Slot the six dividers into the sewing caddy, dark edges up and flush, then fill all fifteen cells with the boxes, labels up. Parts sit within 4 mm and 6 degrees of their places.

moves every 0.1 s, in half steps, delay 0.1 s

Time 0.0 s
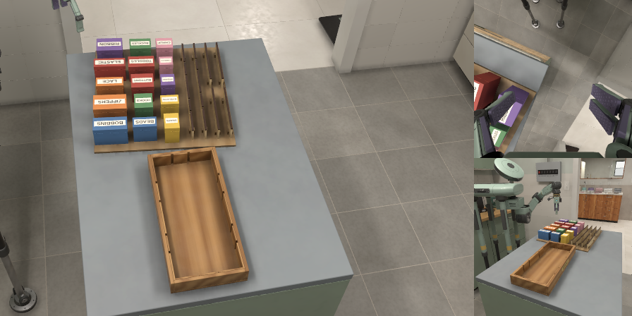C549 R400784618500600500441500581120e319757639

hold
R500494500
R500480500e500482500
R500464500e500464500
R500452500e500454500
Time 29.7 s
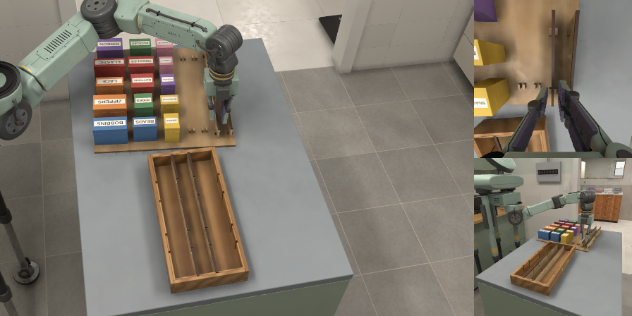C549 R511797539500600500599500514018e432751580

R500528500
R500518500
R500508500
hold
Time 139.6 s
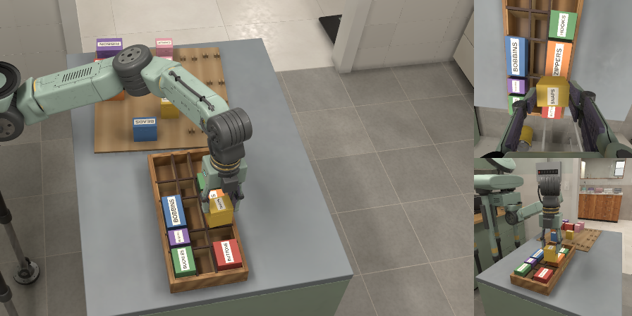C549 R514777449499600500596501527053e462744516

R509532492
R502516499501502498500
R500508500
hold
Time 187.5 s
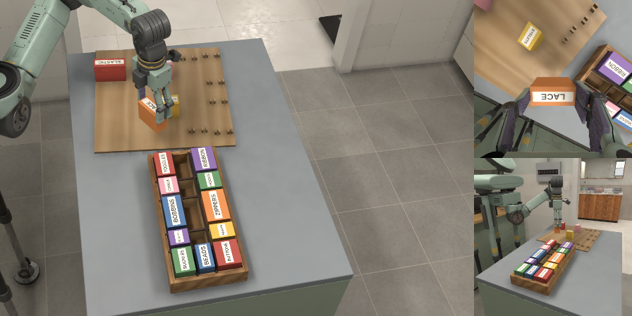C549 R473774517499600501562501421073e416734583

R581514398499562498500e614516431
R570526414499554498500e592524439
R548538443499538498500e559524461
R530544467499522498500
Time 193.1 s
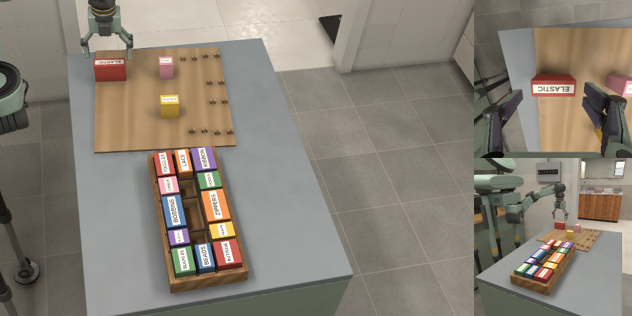C549 R432787585500600500599500514102e345750593

hold
R500506500
R502516501
R502528501
R502536501
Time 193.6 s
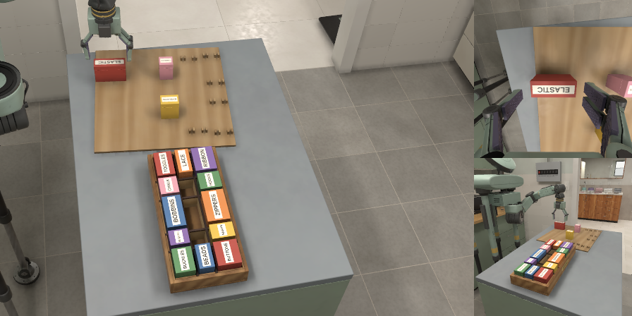C549 R432790585500600500599500514102e345751593

R500532500e494510500
R500520500
R500510500
hold
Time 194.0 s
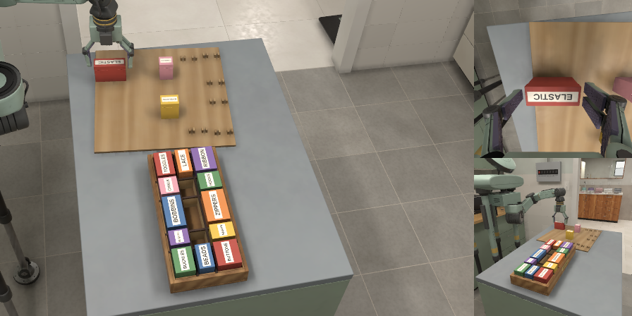C549 R432795585500600500599500514102e344753593

hold
hold
R500500500500500500477
hold
hold
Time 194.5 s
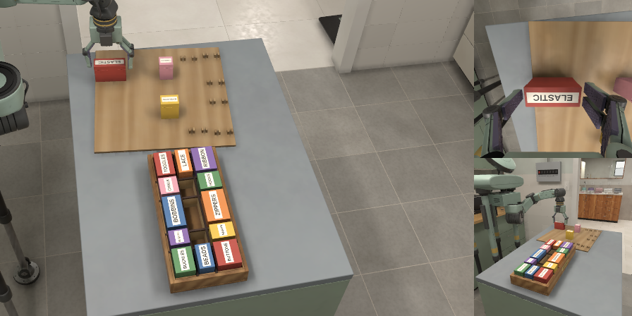C549 R432796585500600500599500514099e344753593

hold
hold
hold
hold
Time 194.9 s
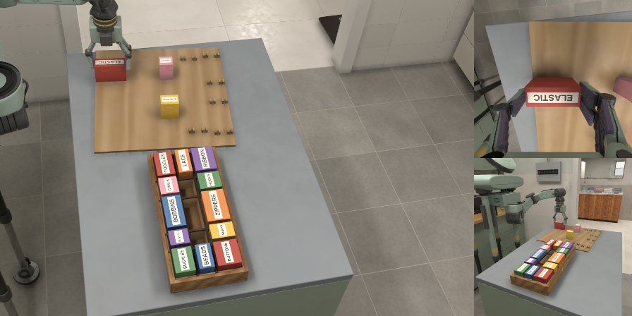C549 R432796585500600500599500514087e344753593

hold
hold
R498500499500500500490
hold
R500500500
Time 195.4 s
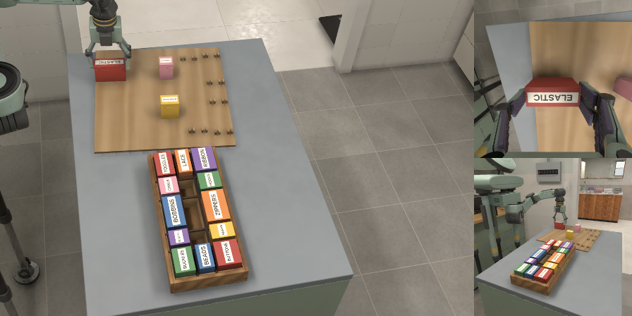C549 R432795585500600500599500514087e344753593

hold
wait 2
R500494500
R500484500
R504464493500502500500
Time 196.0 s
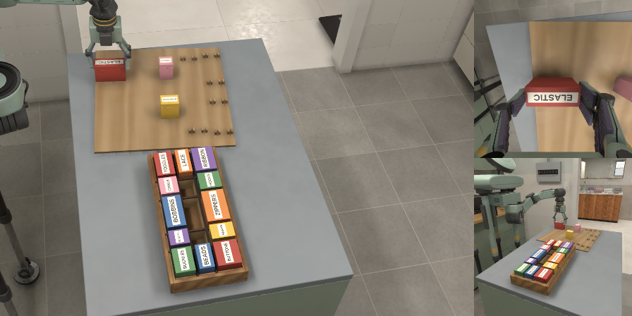C549 R432795585500600500599500514086e344753593

R509444482500506500500
R522432459500514500500e535458500
R536430433500524500500e554448501
R552440407500532500500e576450505
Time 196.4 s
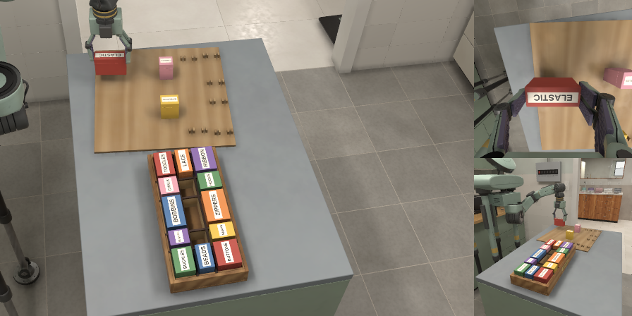C549 R435783579500600500600500506086e351745593

R559456388500538500500e594458506
R563478383499540502500e603462503
R563492383498540499500e609470498
R563498383498540499500e610474492
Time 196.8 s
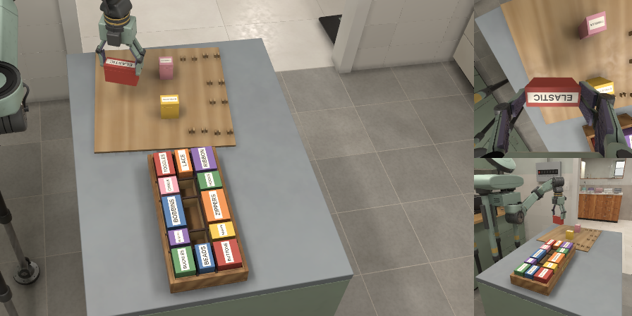C549 R448775556499600501598501479086e373736594

R563500381498540499500e622482487
R563502381498540499500e639506486
R564502379498542499500e643510474
R566502379498542499500e634496455
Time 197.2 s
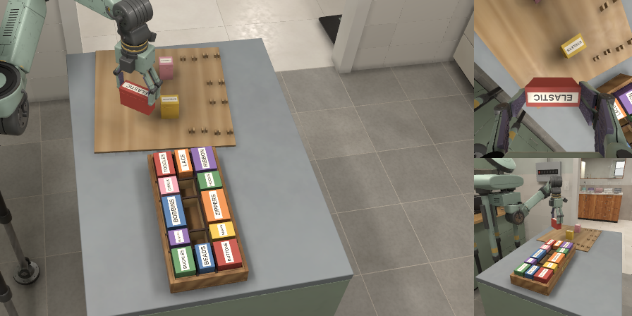C549 R461775530499600501587501451086e401734589

R565500381499540498500e634506445
R563500383499540498500e632522438
R565502383499540498500e622516425
R565502381499540498500e606504412
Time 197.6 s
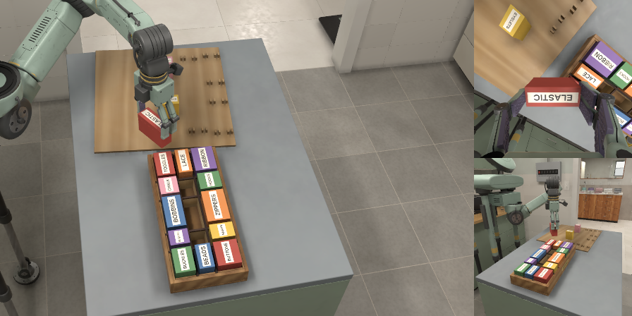C549 R475774505499600500568501427086e429736575

R563502381499540498500e594500404
R563504381499542498500e586504398
R565506383499542498500e578508394
R559516394499536498500e564514402
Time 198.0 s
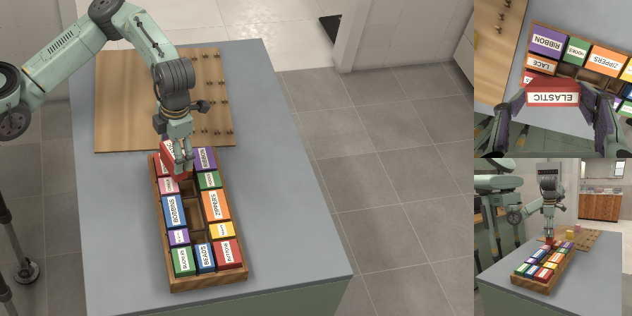C549 R488775479499600500543501410086e448737553

R551528411499530498500e551520415
R538538434499522498500e536524442
R523540463499514498500e521520471
R510530486
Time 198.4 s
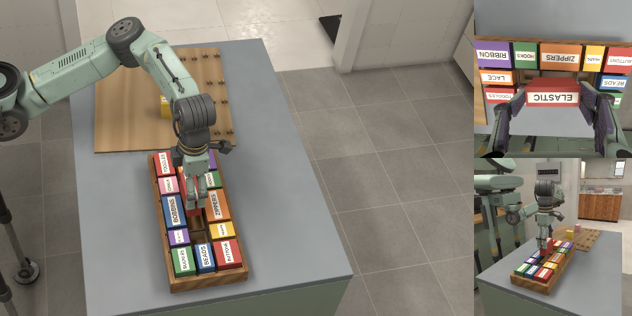C549 R497781462500600500524500403086e456741539

R505518497
R501510502
hold
hold
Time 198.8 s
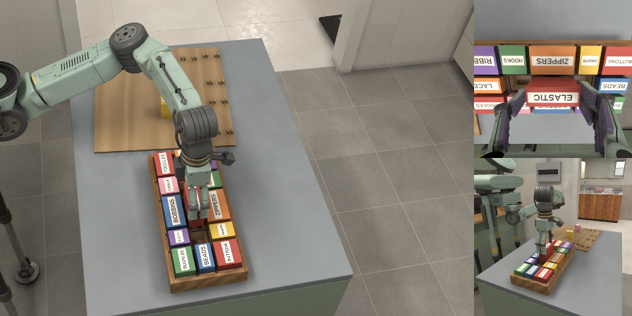C549 R498784461500600500523500403086e457742540

hold
R502502501
R502506501
R502512501
R499516502
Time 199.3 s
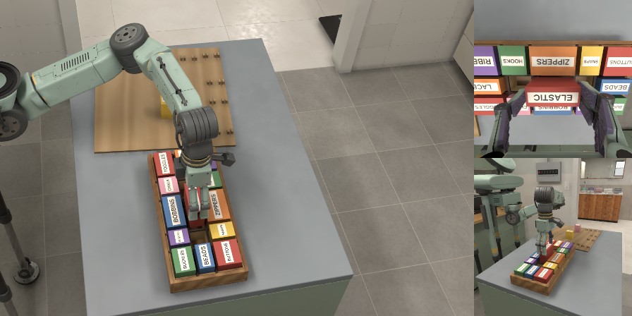C549 R498785461500600500523500403086e457743540

R499524502
R500532500
R500534500
R500530500e503510503
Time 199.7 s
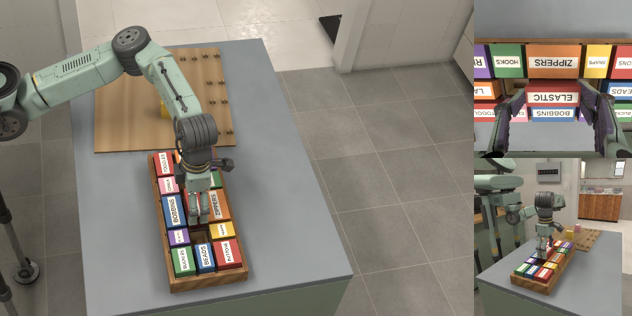C549 R498792462500600500523500403086e458746541

R500524500e501506502
R500518500e502504501
hold
hold
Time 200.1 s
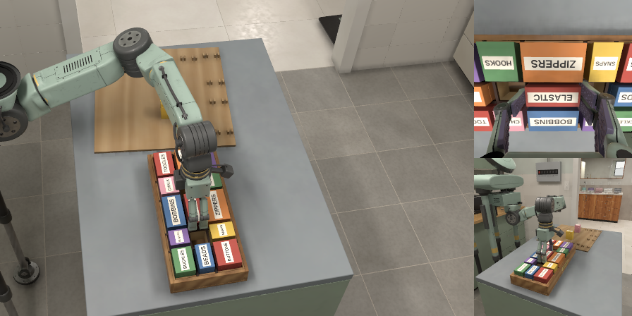C549 R498795462500600500523500403086e458747542

hold
R500500500500500500510
R500500500500500500509
hold
hold
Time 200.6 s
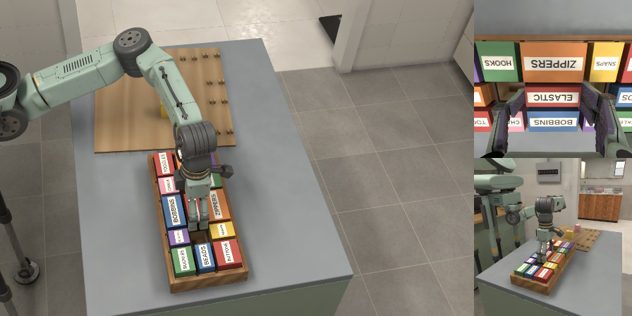C549 R498795462500600500523500403095e458747542

hold
hold
R500494500
R499482502
R497462510500496500500
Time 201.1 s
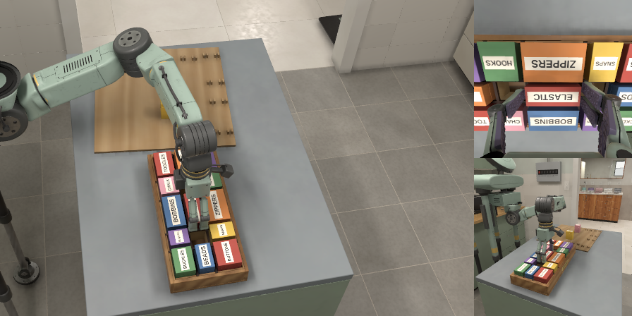C549 R498794462500600500523500403096e458746542

R495446524500488500500
R489446553500474500500e471466537
R480456586500460500500e456466566
R474476613499448502500e441478591
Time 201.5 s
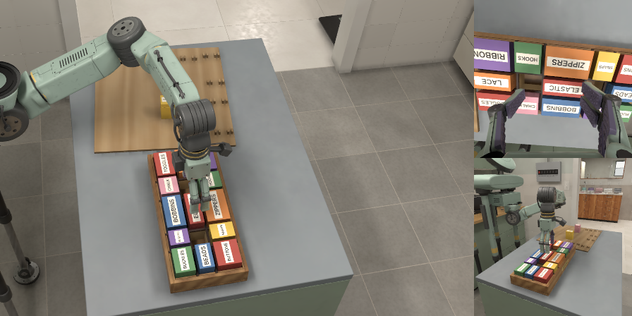C549 R496783473501600500540500408096e452740550

R471492629499440502500e429486602
R468498639501434502500e416488603
R467498638501434502500e410490595
R467500638501436502500e404494587
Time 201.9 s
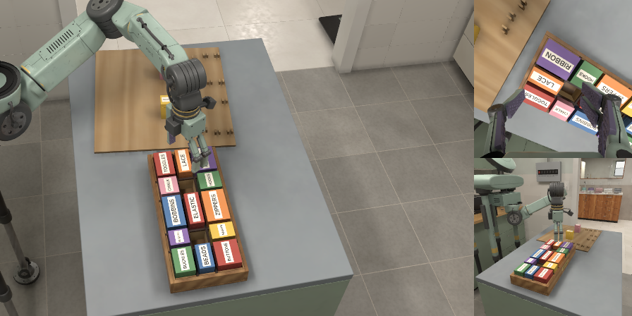C549 R489782501501600500577499436096e435738571

R469502637499436502500e403496576
R468502639500434500500e398496566
R467502638501434502500e398498558
R469502630501438502500e406498544
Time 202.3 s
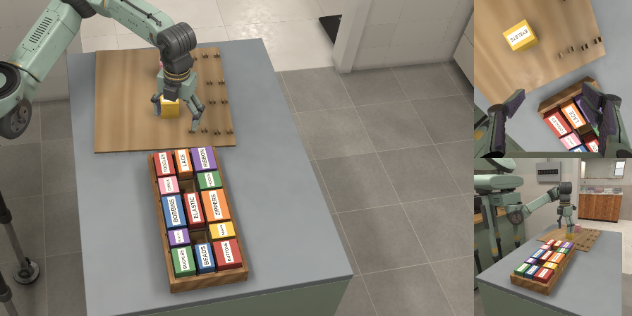C549 R482782530501600500598499478096e413737586

R473504623501442502500e413500535
R479510596502456501500e433504524
R485516560502472501500e460506516
R494518529502486501500e481504507
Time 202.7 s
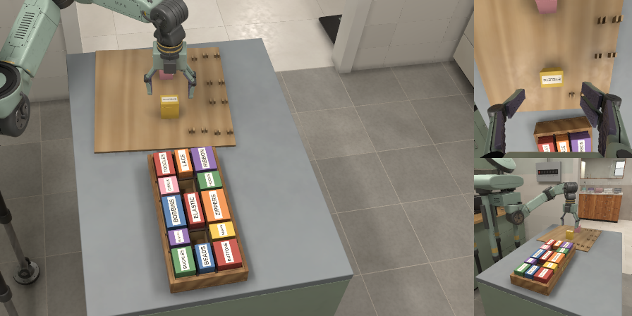C549 R477784550500600500599500511096e399738592

R499512512
R501506502500500500500
R500502500
hold
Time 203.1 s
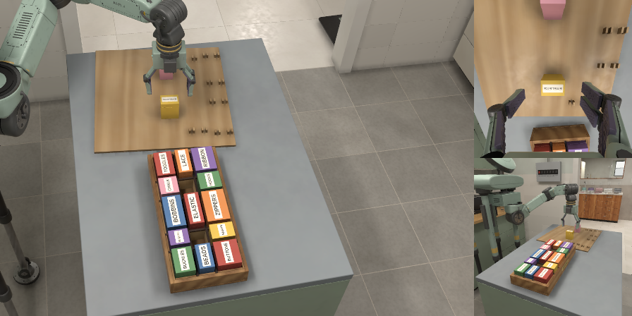C549 R477786552500600500599500513096e398739593

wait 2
R500506500500500500467
R501512498
R501522498
R501528498
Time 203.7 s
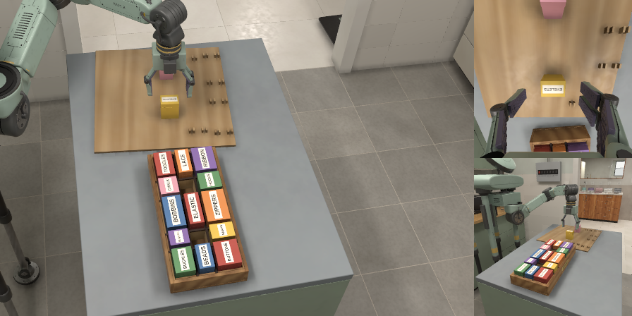C549 R477787551500600500599500513085e398740593

R500524500
R500516500
hold
hold
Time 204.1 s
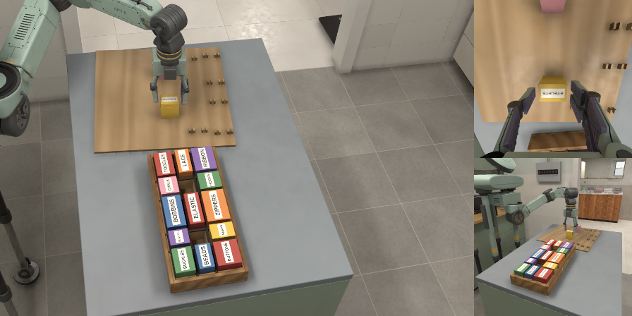C549 R477792551500600500599500513063e398742594

hold
R500500500500500500477
hold
hold
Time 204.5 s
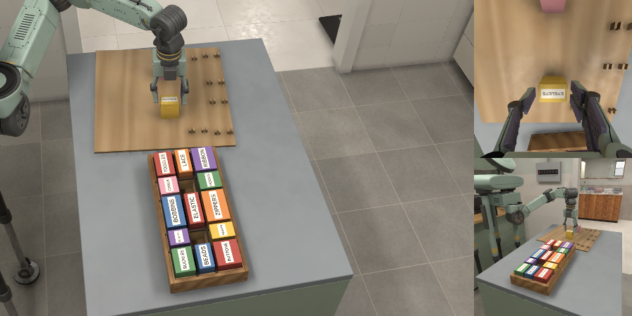C549 R477792551500600500599500513057e398742594

hold
hold
hold
hold
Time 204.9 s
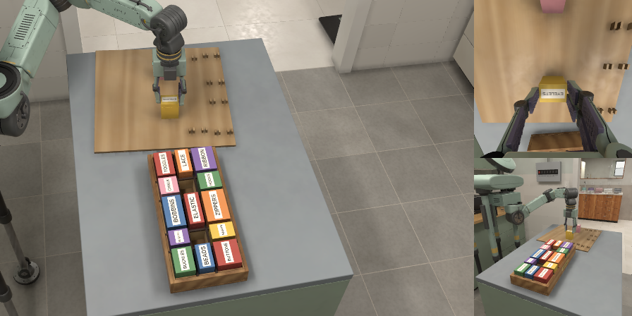C549 R477792551500600500599500513049e398742594

hold
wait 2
R500494500
R501482498e500486494
R501460490500506500500e505476489
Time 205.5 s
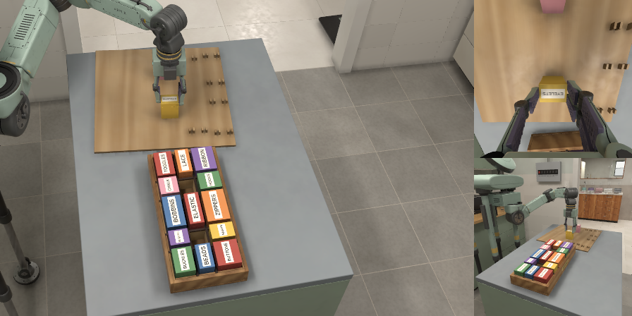C549 R477790551500600500599500513048e398741593

R505438476500516500500e518472482
R514428444500534500500e541472474
R522428410502552501500e567474463
R527444383502568501500e588480455
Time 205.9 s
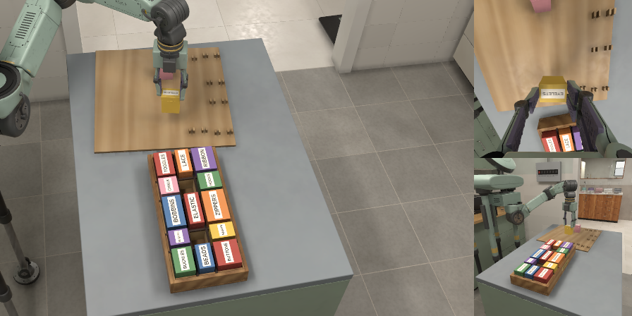C549 R480776540500600500599500490048e406735588

R530462367500578500500e600492448
R533482362500582500500e604502441
R533496362500582500500e605508432
R531502363498580499500e599510424
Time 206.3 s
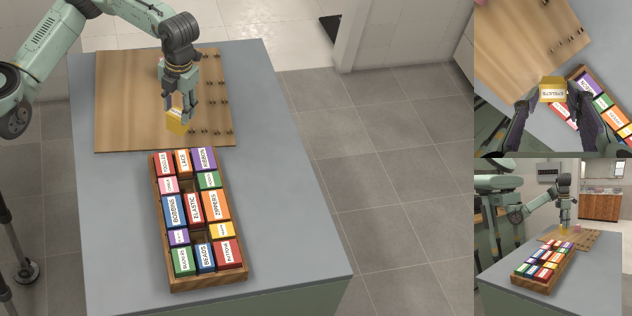C549 R487771511500600501577501436048e428734575

R531504363498580499500e595514417
R528514379498572499500e581518421
R525524393498564499500e567522428
R518536430499542498500e542524456
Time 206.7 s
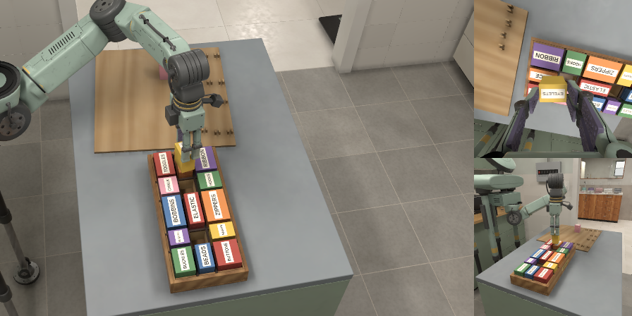C549 R492773485499600501533501406048e446737558

R509542461499524498500e524524480
R506532487
R503520497498502499500
R500510500
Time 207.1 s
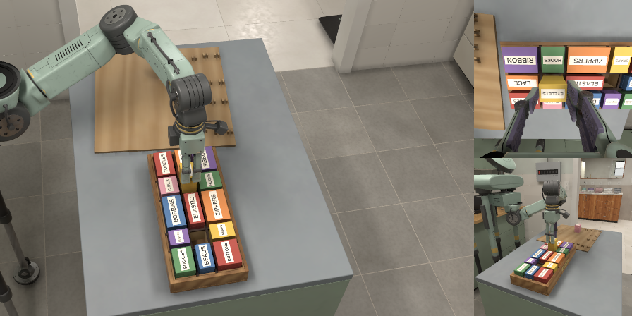C549 R494780480500600500523500403048e449741555

R499504502
hold
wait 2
R501502502
R501506502
